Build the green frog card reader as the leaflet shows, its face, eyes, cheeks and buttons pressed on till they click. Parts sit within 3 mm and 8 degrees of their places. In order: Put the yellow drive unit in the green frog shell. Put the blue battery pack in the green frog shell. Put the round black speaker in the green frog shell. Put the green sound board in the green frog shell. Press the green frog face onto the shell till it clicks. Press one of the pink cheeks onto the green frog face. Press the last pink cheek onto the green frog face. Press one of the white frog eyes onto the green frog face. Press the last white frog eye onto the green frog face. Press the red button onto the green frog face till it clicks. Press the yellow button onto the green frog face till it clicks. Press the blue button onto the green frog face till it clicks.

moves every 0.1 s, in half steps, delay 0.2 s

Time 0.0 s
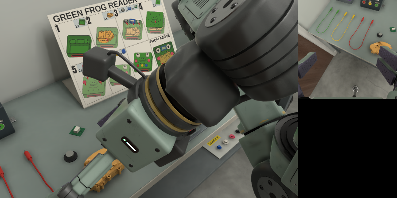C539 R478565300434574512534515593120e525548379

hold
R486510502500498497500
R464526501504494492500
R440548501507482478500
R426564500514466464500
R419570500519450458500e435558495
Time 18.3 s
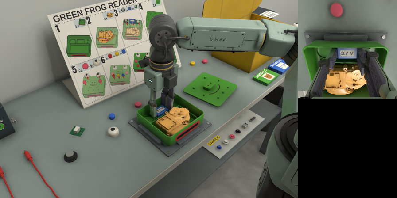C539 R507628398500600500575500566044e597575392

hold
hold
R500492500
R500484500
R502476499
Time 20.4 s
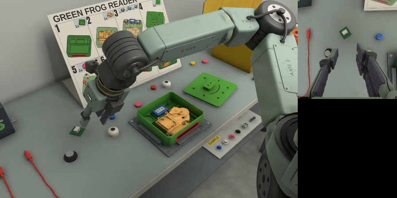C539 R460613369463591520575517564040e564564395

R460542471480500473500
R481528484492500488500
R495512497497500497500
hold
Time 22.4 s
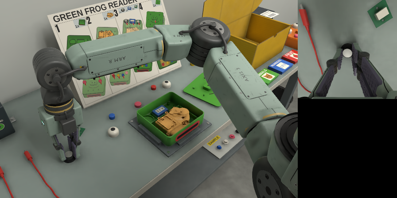C539 R446630358493600495579509561019e534572394

hold
hold
hold
R503480503
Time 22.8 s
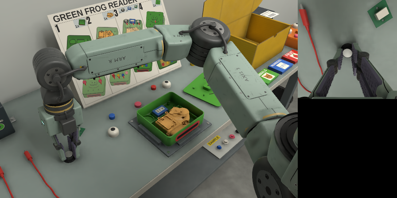C539 R446630358493600495579509561018e534572394

R512460508503500503500
R539450524509500508500
R570450543516500513500
R595460559522498513500
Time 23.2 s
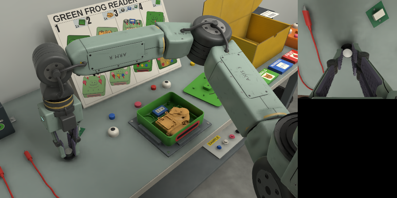C539 R446627358493600495579509561018e535571394

R605470565521496509500
R609478567513496500500e621496500
R612478567504496492500e612508496
R614480566491496487500e605520494
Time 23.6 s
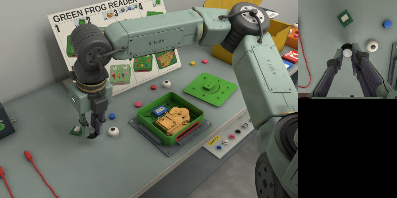C539 R463618369483598508577508563018e558564396

R611480563480496486500e596528492
R602486558477496488500e584534491
R585494548479496491500
R550512528
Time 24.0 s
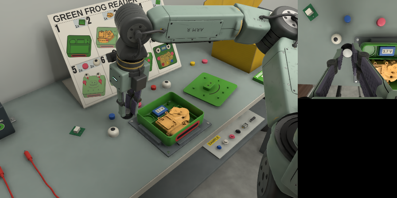C539 R486614383489599504576506565018e581568395

R522526513495498497500
R504524502
hold
hold
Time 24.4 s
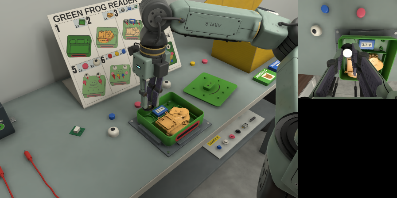C539 R498615389493600495575509566018e591573394

hold
R498510501
R498520501
R498528501
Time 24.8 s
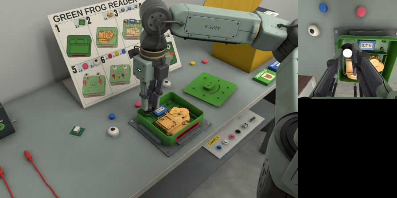C539 R498616389493600494575509566018e591574394

R500530500
R497530500
R496528501
R496522501
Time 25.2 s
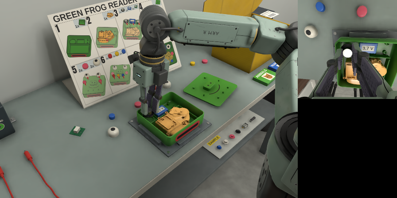C539 R498621390493600494575509566018e591576394

R497516500
R500512500
R500510500
R500508500
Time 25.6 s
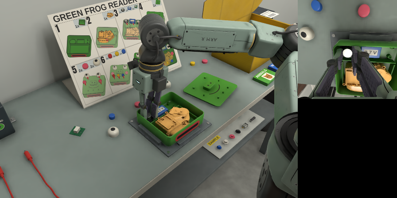C539 R497626390493600494575509566018e591578395

hold
R500502500
hold
hold
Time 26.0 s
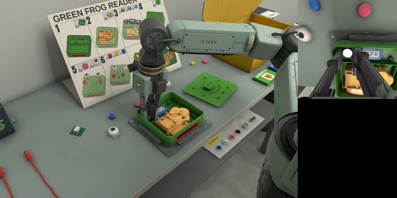C539 R497628390493600494575509566018e591579395

hold
R500498500500502500510
R500498500500502500506
R501500502500500500500
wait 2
